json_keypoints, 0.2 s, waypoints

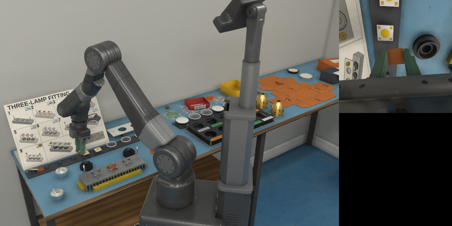R 547 -255 56, 6 8 -99, -79 61 0, 29. Base. Camera -124 1055 975, 17 -87 -46, -98 -19 -1
{"arm": {"points": [539.4, -265.3, 175.2, 566.2, -270.3, 55.8, 527.3, -240.5, 55.8]}, "base": [0.0, 0.0, 0.000]}

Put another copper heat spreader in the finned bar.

{"arm": {"points": [453.8, -207.6, 197.4, 451.3, -240.4, 80.0, 418.9, -211.8, 80.6]}}
